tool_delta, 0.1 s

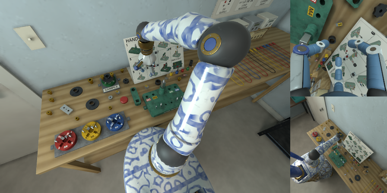R 19 504 542, 8 98 16, -40 -12 91, 49, tips 0 -33 147, 28 16 147, -29 16 147. Base. Head -22 55. Camera 676, 0 82 57, 100 0 0

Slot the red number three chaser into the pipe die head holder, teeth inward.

R433496509497499485501t500500500i500500500m500500500 B500500500
